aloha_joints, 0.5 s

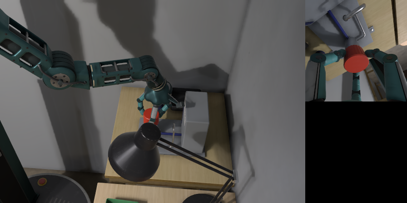R joints -33 29 58 6 -60 168, 482 261 898, -15 -14 -98, -72 -67 21, 51, tips 0 -36 152, 28 16 152, -28 16 152. Torso joints 832. Base. Camera 686 -498 1804, -18 67 -72, 96 28 3
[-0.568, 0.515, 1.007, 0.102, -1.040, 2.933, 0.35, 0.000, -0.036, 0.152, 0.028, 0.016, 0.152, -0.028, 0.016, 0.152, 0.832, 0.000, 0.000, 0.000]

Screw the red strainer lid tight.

[-0.564, 0.521, 0.999, 0.211, -1.073, 2.674, 0.39, 0.000, -0.040, 0.152, 0.030, 0.017, 0.152, -0.032, 0.018, 0.152, 0.832, 0.000, 0.000, 0.000]
